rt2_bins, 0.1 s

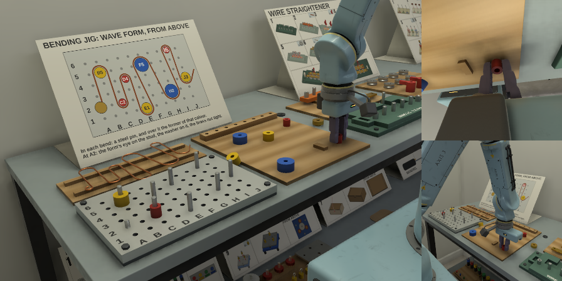R 394 -107 24, -1 0 -100, 2 -100 0, 17. Camera -156 589 368, 78 -51 -37, -57 -82 -6

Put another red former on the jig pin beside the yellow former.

0 128 128 133 128 128 128 255
